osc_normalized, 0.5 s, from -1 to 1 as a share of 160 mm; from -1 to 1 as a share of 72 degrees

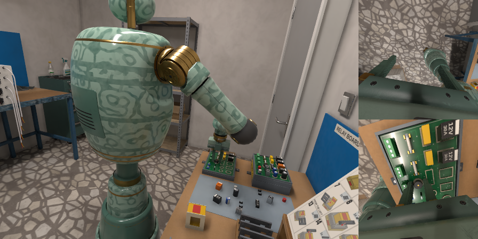R 397 -247 37, 1 -1 -100, 36 -93 1, 26. L 365 436 439, 0 -1 -100, 0 -100 1, 110. Base. Camera -448 -634 554, 74 59 -32, 64 -77 7

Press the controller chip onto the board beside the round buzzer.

[-0.170, -0.331, 0.186, 0.000, 0.000, 0.000, 0.52, 0.000, 0.000, 0.000, 0.000, 0.000, 0.000, -1.00, 0.000, 0.000, 0.000]
